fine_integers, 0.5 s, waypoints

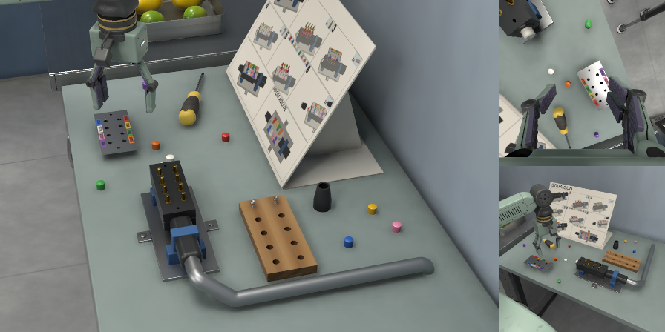R 608 168 117, 0 0 -100, -88 47 0, 82. Camera 521 -1103 905, 19 78 -60, 97 -24 0
60770,16763,11732,16096,-26954,48,8211

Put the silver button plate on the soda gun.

58598,22336,6359,22355,-22091,-7,8202
